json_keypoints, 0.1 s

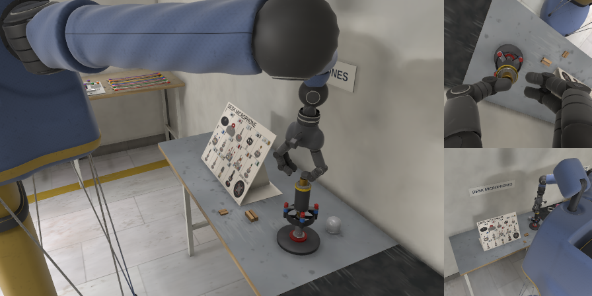R 633 -482 244, -3 9 -100, -27 96 10, 23, tips 0 -23 158, 15 22 160, -15 22 160. Base. Camera -54 -1106 797, 50 74 -45, 82 -57 -3
{"arm": {"points": [636.1, -492.9, 363.7, 638.7, -502.2, 242.2, 627.3, -461.4, 246.3], "thumb": [0.0, -22.8, 157.8], "index": [15.2, 22.2, 160.1], "middle": [-15.2, 22.4, 160.2]}, "base": [0.0, 0.0, 0.000]}

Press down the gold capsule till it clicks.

{"arm": {"points": [635.9, -490.2, 365.6, 639.0, -503.0, 243.3, 624.4, -451.3, 249.5], "thumb": [0.0, -34.7, 166.8], "index": [15.2, 22.3, 160.1], "middle": [-15.2, 22.5, 160.2]}}
